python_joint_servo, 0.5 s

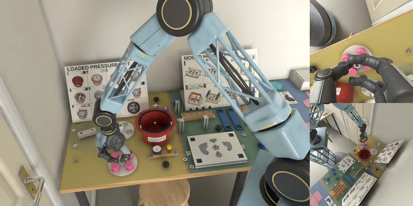R joints 11 44 20 109 -36 30 22, 703 30 82, 6 -7 -100, 97 23 4, 45, tips 0 -35 176, 30 -20 143, 0 33 178, -30 -20 143. Torso joints 560. Camera 137 536 974, 43 -64 -64, -85 -53 -4
arm.servo_j([0.193, 0.768, 0.344, 1.902, -0.633, 0.531, 0.380])
arm.gripper.move(0.045)
arm.move_thumb(0.000, -0.035, 0.176)
arm.move_index(0.030, -0.020, 0.143)
arm.move_middle(0.000, 0.033, 0.178)
arm.move_ring(-0.030, -0.020, 0.143)
torso.move(0.560)

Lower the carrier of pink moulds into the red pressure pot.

arm.servo_j([0.444, 0.789, 0.567, 1.840, -0.637, 0.709, -0.158])
arm.gripper.move(0.044)
arm.move_index(0.030, -0.020, 0.144)
arm.move_middle(0.000, 0.033, 0.179)
arm.move_ring(-0.030, -0.020, 0.142)
